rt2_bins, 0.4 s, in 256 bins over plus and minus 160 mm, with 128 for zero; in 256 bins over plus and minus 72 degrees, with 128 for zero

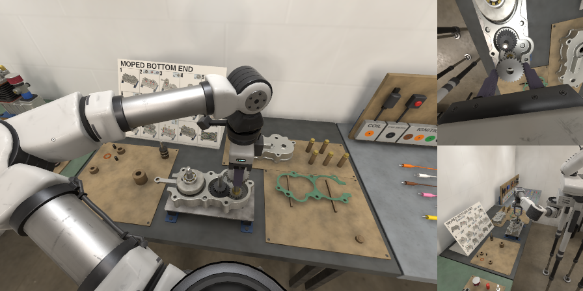R 559 -3 990, -1 0 -100, 100 1 -1, 54. Base. Camera 251 10 1388, 70 8 -71, 12 -99 0

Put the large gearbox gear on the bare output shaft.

0 128 128 125 128 128 128 153 128 128 128
